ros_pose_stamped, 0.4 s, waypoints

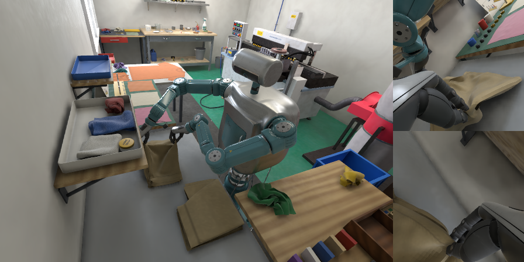R 608 -198 125, 9 -3 -100, 95 31 8, 1, tips 15 34 125, 22 51 126, 4 49 126. L 413 -178 125, 18 -9 -98, -88 43 -20, 0, tips 11 -40 125, 21 -49 125, 1 -50 126. Base. Camera 678 664 860, -35 -73 -59, -92 38 7
right_pose: {position: {x: 0.6080, y: -0.1980, z: 0.1251}, orientation: {x: 0.587, y: 0.809, z: 0.015, w: 0.043}}
right_gripper: {position: 0.0014}
right_thumb: {thumb_x: 0.0150, thumb_y: 0.0339, thumb_z: 0.1249}
right_index: {index_x: 0.0220, index_y: 0.0511, index_z: 0.1258}
right_middle: {middle_x: 0.0037, middle_y: 0.0493, middle_z: 0.1263}
left_pose: {position: {x: 0.4133, y: -0.1779, z: 0.1253}, orientation: {x: -0.525, y: 0.845, z: -0.088, w: 0.054}}
left_gripper: {position: 0.0000}
left_thumb: {thumb_x: 0.0113, thumb_y: -0.0395, thumb_z: 0.1247}
left_index: {index_x: 0.0214, index_y: -0.0485, index_z: 0.1251}
left_middle: {middle_x: 0.0014, middle_y: -0.0501, middle_z: 0.1257}
base: {forward: 0.0000, left: 0.0000, turn_left: 0.000}

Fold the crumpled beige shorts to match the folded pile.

right_pose: {position: {x: 0.5694, y: -0.2022, z: 0.1759}, orientation: {x: 0.619, y: 0.784, z: 0.024, w: 0.036}}
right_gripper: {position: 0.0000}
right_thumb: {thumb_x: 0.0193, thumb_y: 0.0700, thumb_z: 0.1079}
right_index: {index_x: 0.0182, index_y: 0.0285, index_z: 0.1139}
right_middle: {middle_x: 0.0048, middle_y: 0.0366, middle_z: 0.1191}
left_pose: {position: {x: 0.3790, y: -0.1572, z: 0.1760}, orientation: {x: -0.480, y: 0.872, z: -0.084, w: 0.045}}
left_thumb: {thumb_x: 0.0191, thumb_y: -0.0740, thumb_z: 0.1078}
left_index: {index_x: 0.0180, index_y: -0.0265, index_z: 0.1136}
left_middle: {middle_x: 0.0050, middle_y: -0.0390, middle_z: 0.1191}
base: {forward: 0.0000, left: 0.0001, turn_left: 0.000}
